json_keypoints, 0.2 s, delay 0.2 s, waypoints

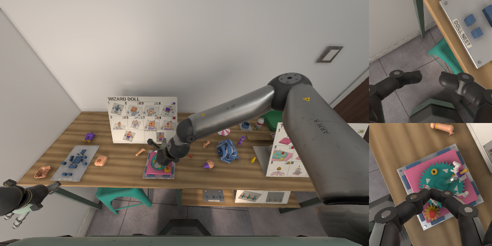R 424 130 119, 24 46 -85, 93 -37 6, 0, tips 0 -8 144, 23 102 130, 0 4 147, -23 101 130. L 275 598 72, 26 36 -89, 82 -58 1, 20, tips 0 20 129, 23 -103 129, 0 -18 130, -23 -103 129. Base. Head 0 46. Camera 133 3 676, 69 0 -72, 0 -100 0
{"right": {"points": [394.4, 74.5, 221.5, 414.4, 134.0, 118.8, 432.9, 126.6, 120.0], "thumb": [0.0, -8.3, 144.4], "index": [23.0, 101.7, 130.1], "middle": [0.0, 4.2, 146.5], "ring": [-23.0, 101.2, 130.2]}, "left": {"points": [243.1, 554.8, 179.0, 291.2, 586.7, 71.9, 258.4, 610.0, 71.7], "thumb": [0.0, 19.9, 128.7], "index": [23.0, -102.5, 129.1], "middle": [0.0, -18.0, 130.5], "ring": [-23.0, -102.7, 128.7]}, "base": [0.0, 0.0, 0.000], "head": [0.000, 0.802]}

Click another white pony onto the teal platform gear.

{"right": {"points": [390.3, 73.6, 208.9, 410.4, 133.1, 106.1, 428.9, 125.6, 107.4], "thumb": [0.0, -4.2, 142.8], "index": [23.0, 93.5, 136.5], "middle": [0.0, -3.2, 143.5], "ring": [-23.0, 93.4, 136.7]}, "left": {"points": [242.9, 554.6, 178.7, 291.5, 586.2, 71.6, 257.7, 610.1, 71.4], "thumb": [0.0, 20.6, 128.8], "index": [23.0, -102.1, 129.7], "middle": [0.0, -18.3, 130.4], "ring": [-23.0, -102.7, 128.4]}, "base": [0.0, 0.0, 0.001], "head": [-0.004, 0.801]}
